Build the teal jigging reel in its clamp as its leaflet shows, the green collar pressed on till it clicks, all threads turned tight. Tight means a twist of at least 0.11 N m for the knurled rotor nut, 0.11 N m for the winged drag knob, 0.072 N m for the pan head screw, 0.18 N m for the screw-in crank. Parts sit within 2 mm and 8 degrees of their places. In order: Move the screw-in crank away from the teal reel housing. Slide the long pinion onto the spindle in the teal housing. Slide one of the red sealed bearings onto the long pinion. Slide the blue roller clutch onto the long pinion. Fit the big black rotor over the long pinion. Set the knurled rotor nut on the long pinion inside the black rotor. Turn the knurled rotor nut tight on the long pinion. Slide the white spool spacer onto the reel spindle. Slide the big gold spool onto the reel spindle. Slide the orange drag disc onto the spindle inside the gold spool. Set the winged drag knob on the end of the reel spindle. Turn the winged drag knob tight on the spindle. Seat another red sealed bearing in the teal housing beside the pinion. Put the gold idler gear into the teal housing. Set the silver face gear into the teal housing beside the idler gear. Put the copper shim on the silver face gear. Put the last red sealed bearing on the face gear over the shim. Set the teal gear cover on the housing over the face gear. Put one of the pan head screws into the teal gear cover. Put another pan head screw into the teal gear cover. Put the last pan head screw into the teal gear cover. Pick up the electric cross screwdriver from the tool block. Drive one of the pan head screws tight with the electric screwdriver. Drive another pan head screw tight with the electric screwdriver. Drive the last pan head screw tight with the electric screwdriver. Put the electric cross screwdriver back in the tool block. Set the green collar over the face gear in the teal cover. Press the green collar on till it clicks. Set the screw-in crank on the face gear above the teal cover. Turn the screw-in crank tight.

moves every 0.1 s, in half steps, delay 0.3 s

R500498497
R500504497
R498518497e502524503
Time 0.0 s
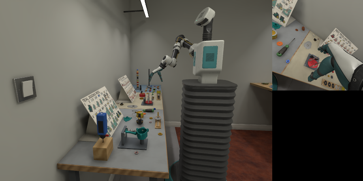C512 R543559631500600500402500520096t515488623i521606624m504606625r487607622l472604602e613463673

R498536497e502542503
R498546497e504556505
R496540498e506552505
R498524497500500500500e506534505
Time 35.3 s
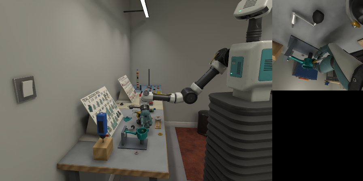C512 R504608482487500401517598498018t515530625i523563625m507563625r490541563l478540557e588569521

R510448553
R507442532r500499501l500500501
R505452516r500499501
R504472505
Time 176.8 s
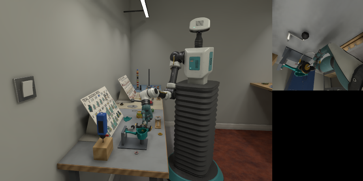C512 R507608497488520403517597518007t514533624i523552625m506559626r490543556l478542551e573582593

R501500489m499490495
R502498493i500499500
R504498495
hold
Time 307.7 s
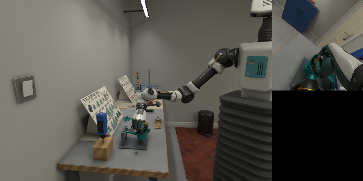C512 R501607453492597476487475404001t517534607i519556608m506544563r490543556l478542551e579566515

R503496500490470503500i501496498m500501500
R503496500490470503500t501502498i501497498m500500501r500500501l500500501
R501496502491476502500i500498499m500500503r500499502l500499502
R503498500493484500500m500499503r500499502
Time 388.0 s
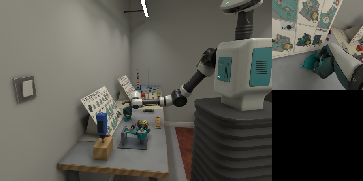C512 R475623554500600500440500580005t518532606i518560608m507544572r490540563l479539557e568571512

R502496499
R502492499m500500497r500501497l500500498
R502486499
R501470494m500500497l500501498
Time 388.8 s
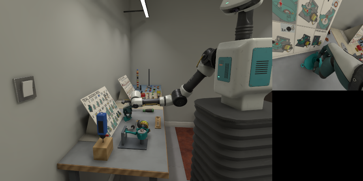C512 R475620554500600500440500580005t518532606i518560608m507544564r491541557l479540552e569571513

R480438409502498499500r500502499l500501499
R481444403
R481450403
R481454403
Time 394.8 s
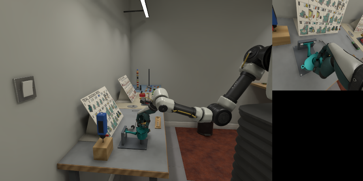C512 R502601459488598483441507580005t518532606i518560608m507545563r490543556l478542551e600575443

hold
hold
hold
R503498498500498500500
hold
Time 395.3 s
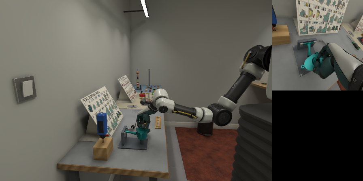C512 R502602460488598483441507580005t518532606i518560608m507545563r490543556l478542551e600576443

hold
R503496498
hold
R503498498500498500500
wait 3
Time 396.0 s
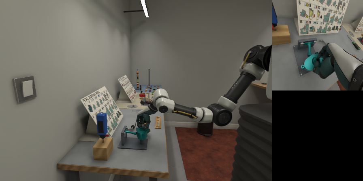C512 R502602459488598483440507580005t518532606i518560608m507545563r490543556l478542551e600576443

hold
Ri501495498
Rt500501499i501498499
Rt500499500i500501500
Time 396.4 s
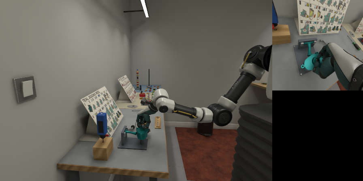C512 R502602459488598482439507579005t518532606i518560608m507545563r490543556l478542551e600576443

Rt500497500i499503500
Rt500494502i499505500
Rt500495500
Rt500498500i500503500m500499505r500499502l500499501
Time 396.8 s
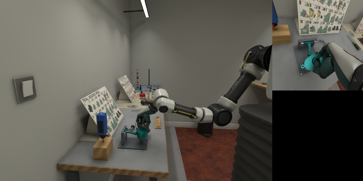C512 R502602459488598482439507579007t518531606i518561608m507545563r490543556l478542551e600576443

Ri500502500m500500506r500498506l501498505
R503494498t499501500m500500506r500499504l500498504
R503486498m500500506r500497504l501498505
R502476499r500498504l501499504
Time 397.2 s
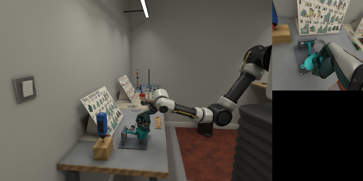C512 R502602459488598482439507579013t518527607i518566608m507544567r490542558l478541552e601576443

R500462497m500499503l501500504
R502452499r500500502l500500502
R502450499r500500502l500500501
R502456499m500500501r500501501
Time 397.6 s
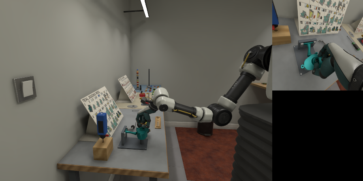C512 R502598459488598482439507579013t517527607i518567608m507544573r490539564l479539558e600575443

R503472498r500501501
hold
Rr500500501
hold
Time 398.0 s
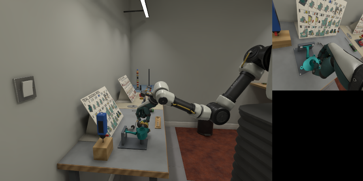C512 R502591459488598482439507579013t517527607i518567608m507543574r490540565l479539559e597574443

hold
R500510497508500494500
R500522497515500491500
R499530496520500487500
R499530496520500487500
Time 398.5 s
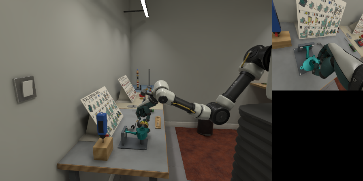C512 R502591459489598484439506579013t517527607i518567608m507543574r490540566l479539559e597573442

R499528496517500489500
R502524499514500492500
R502518499
R502514499
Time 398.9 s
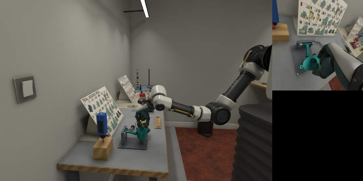C512 R502598459498600497440502580013t517527607i518567608m507543574r490540566l479539559e595572438

hold
R503500498500500500500
hold
R502496499t500505500i500495500
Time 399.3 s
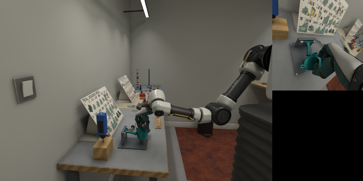C512 R502601460500600500440500580013t517527607i518567608m507543574r490540566l479539559e596572437

hold
Ri500495500
Ri500495500
Rt500501500i500495500
Rt500498499i500499499
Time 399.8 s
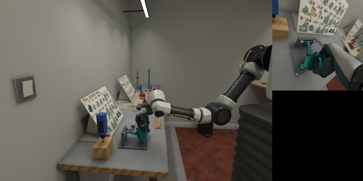C512 R502601460500600500439500580006t517532607i518561608m507543574r490540566l479539559e595572437

Rt501501498i501498498m500500498r500500498l500500499
Rt501502498i501498498m500500497r500500497l501500497
Rt501504499i501496499m500500497r500500497
Ri500495498m500500497r500500497l501501497
Rt500504498m500500497r500500497
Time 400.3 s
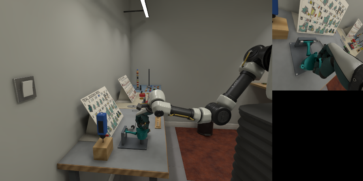C512 R502601460500600500440500580005t518531606i519560607m507543573r490540564l479539558e595572437

Ri501494498m500500497r500500497l500500498
Rm500500497r500500497l500500498
hold
R502498499500504500500m500500497r500501498l500501498
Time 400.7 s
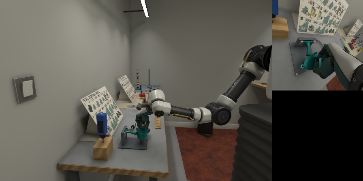C512 R502601460500600500439500580005t518532606i518560608m507544569r490540561l479540555e595572437

R502498499500506500500
Rm500500497r500501498l500501498
hold
hold
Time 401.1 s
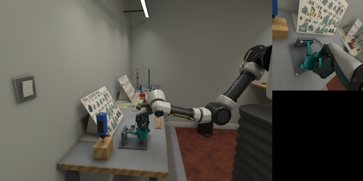C512 R502601460500600500441500581005t518532607i519560608m507544565r491540558l479541552e595572437

R502498499500502500500m500501499r499501499l500501499
R503498500500504500500
R503498500500504500500
Rr500502500
hold
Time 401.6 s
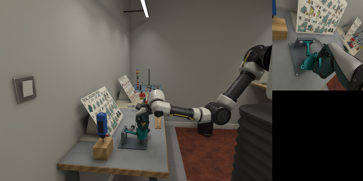C512 R502601460500600500443500582005t518532607i519560608m507544563r490542556l478542551e595572437

R503498498
hold
Rt500502499i500497499
Rt500499500i500499500
Rt500498500i500502500
Rt500495500i500505500
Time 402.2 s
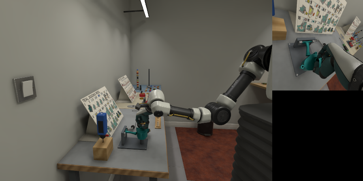C512 R502601460500600500443500582005t518532607i518560608m507545563r490543556l478542550e595571437

R502496499t500494501i499508500m500499503r500499502l500499501
Rt500498500i499505500m500499506r500497504l501498505
Rm500500506r500499503l500499504
Rm500500506r500497504l501498504
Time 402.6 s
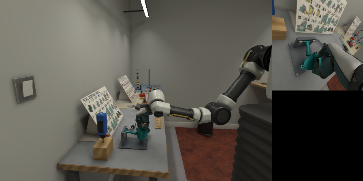C512 R502601460500600500443500582012t518527607i518565608m507544564r490543557l478542551e595572437

R502490499m499500505r500499506l500499504
R502480499m499500504l501499504
R502466499
R502456499m500500501l500500502
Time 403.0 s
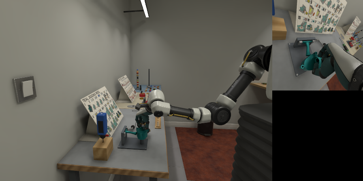C512 R502601460500600500443500582013t518527607i517567608m506543572r490540563l479539556e595571437

R503450498r500500501l500500501
R503454498
R503466498
R502482499
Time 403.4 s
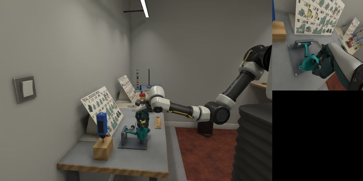C512 R502594460500600500443500582013t518527607i517567608m506543574r490540566l479539560e593570436

hold
hold
hold
Rt500497504i499504506m500500505
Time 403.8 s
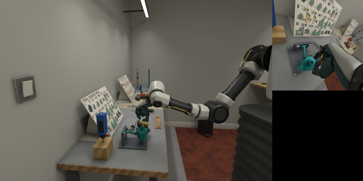C512 R502590460500600500443500582013t518527607i517567608m506543574r490540566l479539560e592569436

Rt500487513i498516514m499504521
Rt501475517i501529516m499527543
Rt498469511i506531508m499552543
Rt499474503i507518501m501552526
Rt497486499i505508498m501536506
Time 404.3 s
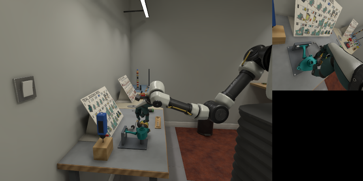C512 R502590460500600500443500582039t518514620i516586624m505549600r490540566l479539560e592569436

Rt498494499m501516500
hold
R504498505t500505501i501495500m501493500
R511504537501492502500t500516501i501490500m500488500
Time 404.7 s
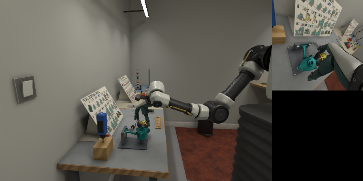C512 R502590460500600500443500582096t515488623i523603625m506604625r490540566l479539560e592569436

R520512575502484506500t500515501m500488500
R529518599502478506500t500512500i500495498m500488500
R531520602500476507500t500512500i500492499m500488500
R537522598502476506500t500513500i500489500m500488500
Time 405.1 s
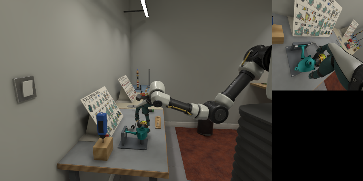C512 R504591467499600500439499579077t515502625i524592626m506594625r490540566l479539560e595572442

R545526591502476506500t500512500i500488500m500488500
R553530585502474503500t500510500i500488500m500488500
R559532580502474503500t500509500i500488500m500488500
R567532577501472502500t500509500i500488500m500488500
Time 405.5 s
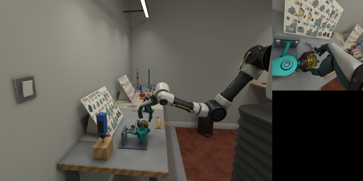C512 R510597487495600501427496568049t515516625i524581625m506579625r490540566l479539560e607577464

R572530573502472499500t500510500i500488500m500495500
R575526571502472496500t500503500i500494500m500495500
R573524565502472496500t500504500i500496500m500497500
R558516549502478496500t500504499i499497499m500497499
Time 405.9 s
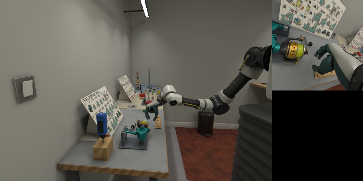C512 R523604503494600501416494553023t515527625i524565626m506565626r490540566l479539560e626573489

R539510531500484497500t501516495i499491497m500493496r500500498l500500498
R520502513500492497500t500505499i500497499m500497499r500500499l501500500
Rt501509497i499496499m500495499r500501498l500501498
Rt499492502i500505502m500504502r500500501l500500501
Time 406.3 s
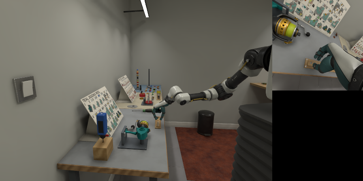C512 R534608513496600501408496540009t515535623i523559624m506560624r490540566l479539559e640557509

Rt499493502
Ri501504501
hold
hold
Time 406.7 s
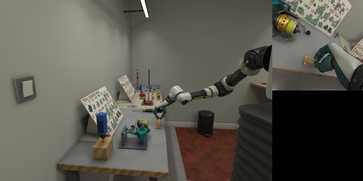C512 R535608514497600501408497538011t515535623i523560625m506560625r490540566l479539559e641555510

R500498500
hold
hold
R499498498
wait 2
